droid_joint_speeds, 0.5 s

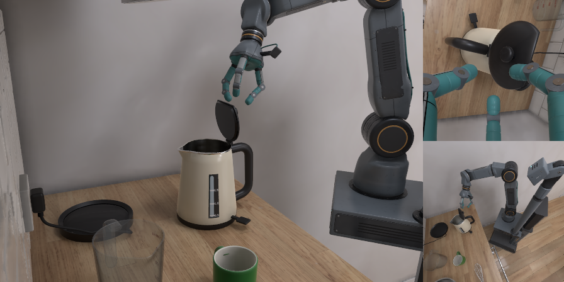R joints -11 5 102 12 78 -57, 449 209 308, 5 53 -85, 82 46 34, 44, tips 0 -30 147, 26 15 147, -26 15 147. Torso joints 539. Camera 189 1173 497, 31 -90 -30, -94 -33 2

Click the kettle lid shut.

[-0.15, 0.23, -0.26, 0.00, -0.06, 0.17, 0.69, 0.000, 0.000, 0.000, 0.000, 0.000, 0.000, 0.000, 0.000, 0.000, 0.000]
